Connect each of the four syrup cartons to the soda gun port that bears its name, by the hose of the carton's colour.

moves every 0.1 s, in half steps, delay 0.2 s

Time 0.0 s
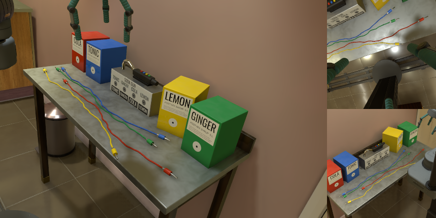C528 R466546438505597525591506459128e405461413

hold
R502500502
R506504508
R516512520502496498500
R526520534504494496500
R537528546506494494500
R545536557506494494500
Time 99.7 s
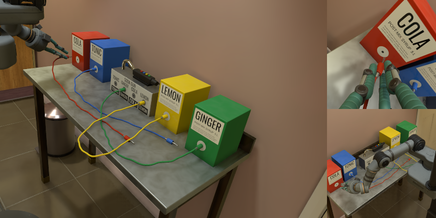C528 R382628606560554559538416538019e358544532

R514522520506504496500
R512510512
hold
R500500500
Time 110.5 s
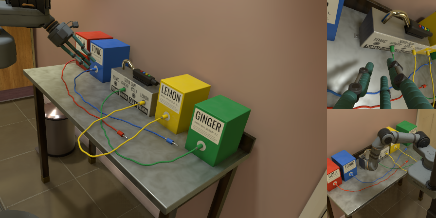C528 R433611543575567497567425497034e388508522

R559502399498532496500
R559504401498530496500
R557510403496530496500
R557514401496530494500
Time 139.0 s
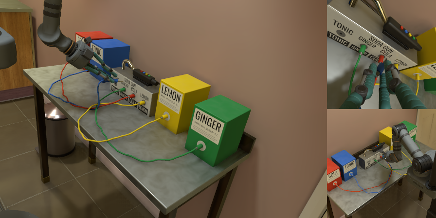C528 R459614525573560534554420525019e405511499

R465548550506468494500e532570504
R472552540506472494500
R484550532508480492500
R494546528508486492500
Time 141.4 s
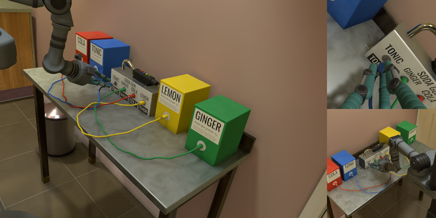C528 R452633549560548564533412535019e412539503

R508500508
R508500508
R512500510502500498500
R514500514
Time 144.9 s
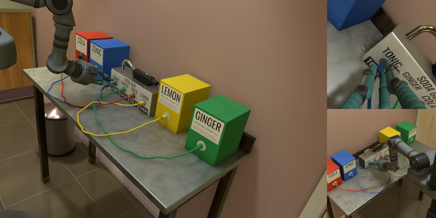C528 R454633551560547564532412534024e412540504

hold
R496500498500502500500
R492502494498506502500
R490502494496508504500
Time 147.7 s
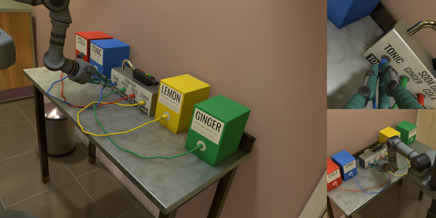C528 R453634550563550559536413534012e409539508

R532488532506498492500
R534488534506498490500
R538486538
R540486540508498490500
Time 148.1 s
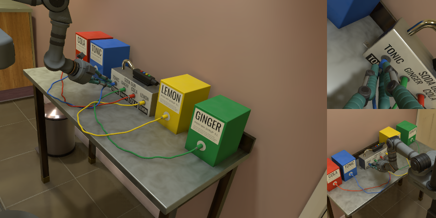C528 R453634550563550559537413534012e409539508

R542486540508498490500
R504506504498500502500
R500506500498500502500
R500506500
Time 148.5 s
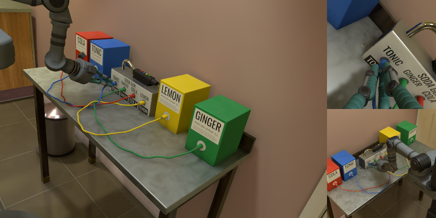C528 R454634551564549559536413534012e409538508

hold
hold
hold
R498502498
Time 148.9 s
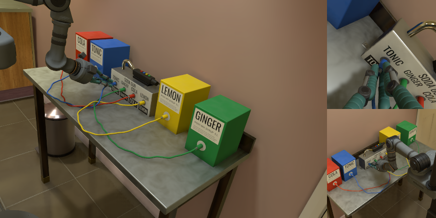C528 R454634551563550559536413535012e409538508

R496502496
R494502494
R492500492
R490500492
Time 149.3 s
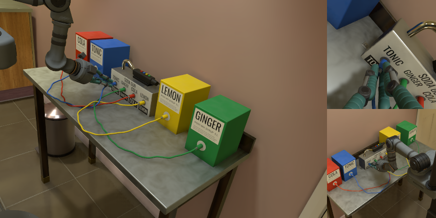C528 R454634551563550559536413534012e409538508

hold
hold
R498498498500500500500
R506496506502500498500
R514496512502500496500
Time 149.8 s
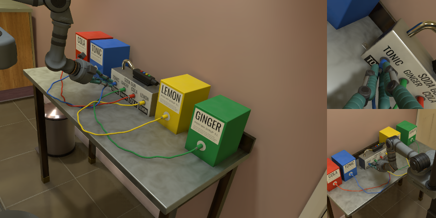C528 R454634551564549559536413534012e409539508

R520494518502498494500
R522492520
hold
R522492520504500496500
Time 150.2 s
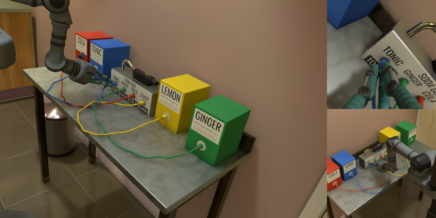C528 R454634551564548560535413534012e409539508

hold
hold
R524492522
R528492524504498494500
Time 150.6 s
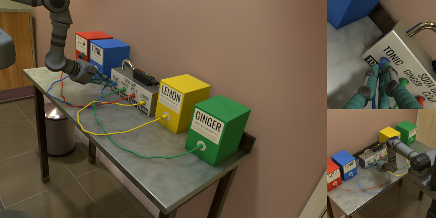C528 R454634551564549559535413534012e409539508

R530492526
R532490528506500492500
hold
hold
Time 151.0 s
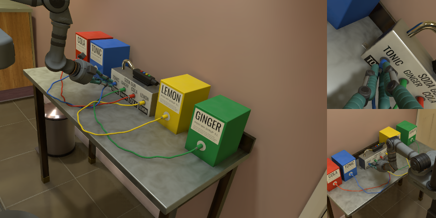C528 R454634551564549560535413534012e409540508

R536490530
R538488532506498492500
R540488534506498490500
R542486536
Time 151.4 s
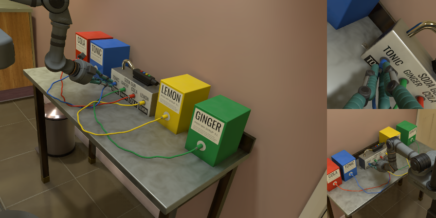C528 R454634551564548560535413533012e409540508

R542486536
hold
hold
R528490524504500494500
R518492514504500496500
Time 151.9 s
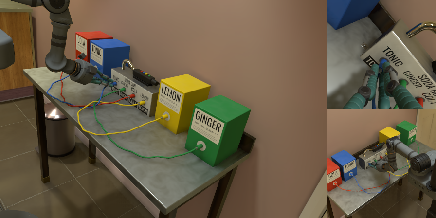C528 R455634552564548560535412534012e409540508

R506496504502500498500
R496500494500500500500
R494500492
hold
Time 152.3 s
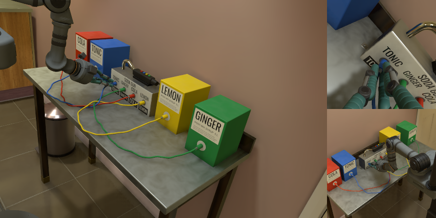C528 R455634552564549559535413534012e409539508

hold
R498498498500500500500
hold
hold
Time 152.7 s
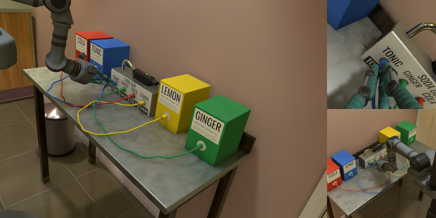C528 R455634552564548560535412534012e409539508

hold
R500500500
hold
hold
hold
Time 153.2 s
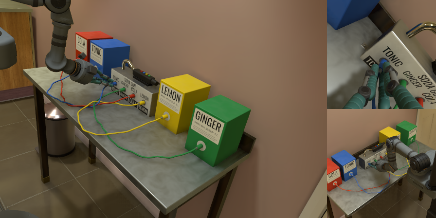C528 R455634552564548560535412534012e409539508

R500500500500500500516
hold
hold
hold
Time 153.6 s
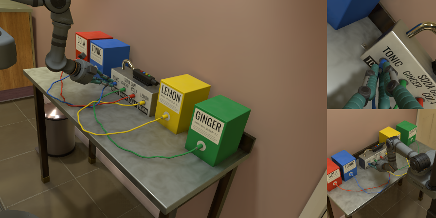C528 R455634552564548560535412534013e409539508

hold
hold
R498498498500500500516
R488488488
R476476478498502502500
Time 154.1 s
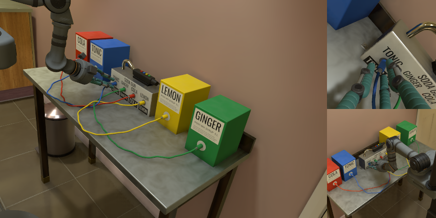C528 R455634552564548560535412534028e409539508

R468458470496502504500
R464444464494500508500
R462436462490500512500
R464432464486500516500
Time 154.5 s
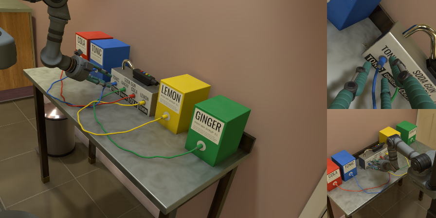C528 R450629547564550559536414535044e407533506

R466432468484500518500
R468438472484500516500
R474452478488500512500
R484468484e478450484
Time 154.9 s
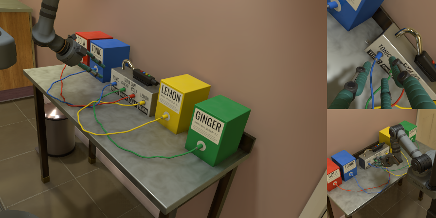C528 R442614539557562553545422543044e405509503

R494486492498500502500e486478488
R498496498
hold
hold
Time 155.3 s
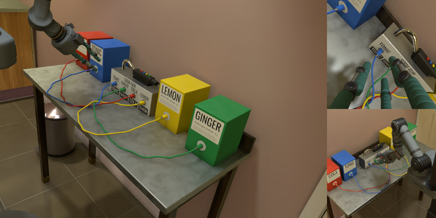C528 R438607535554568549550427547044e400497500

hold
hold
hold
hold
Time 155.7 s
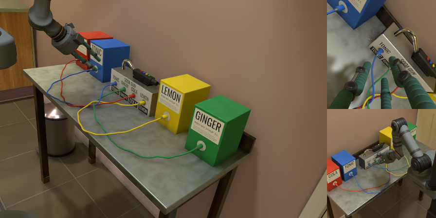C528 R438607536554568549550427547044e400497500

hold
hold
hold
hold
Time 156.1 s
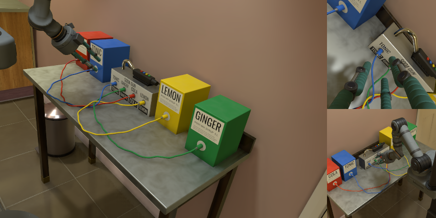C528 R438607536554568549550427547044e400497500

hold
hold
hold
hold
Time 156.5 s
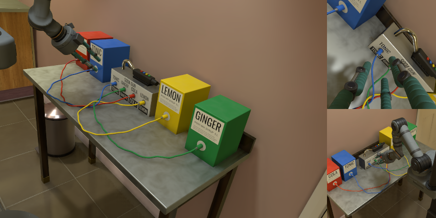C528 R438607536554568550550427547044e400497500

done
